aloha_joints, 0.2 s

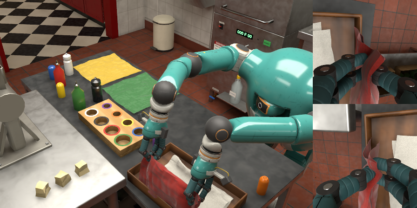R joints 130 33 -80 38 -89 85 32, 734 -85 140, 30 1 -95, -95 -3 -30, 0, tips 0 6 141, 12 17 144, -12 15 146. L joints 130 41 -87 50 -85 79 39, 733 116 122, 33 1 -94, 94 3 33, 0, tips 0 7 145, 12 -4 147, -12 -2 147. Torso joints 364. Base. Camera 1233 515 902, -55 -61 -57, -75 66 0
[2.271, 0.708, -1.526, 0.867, -1.492, 1.384, 0.687, 0.00, 0.000, 0.007, 0.145, 0.012, -0.004, 0.147, -0.012, -0.002, 0.147, 2.272, 0.573, -1.393, 0.661, -1.553, 1.484, 0.554, 0.00, 0.000, 0.006, 0.141, 0.012, 0.017, 0.144, -0.012, 0.015, 0.146, 0.364, 0.000, 0.000, 0.000]

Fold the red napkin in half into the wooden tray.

[2.265, 0.706, -1.525, 0.861, -1.497, 1.370, 0.686, 0.00, 0.000, -0.023, 0.126, 0.012, 0.022, 0.132, -0.012, 0.022, 0.133, 2.271, 0.560, -1.394, 0.632, -1.558, 1.473, 0.539, 0.00, 0.000, 0.025, 0.127, 0.012, 0.002, 0.138, -0.012, -0.006, 0.136, 0.364, 0.000, 0.000, 0.000]
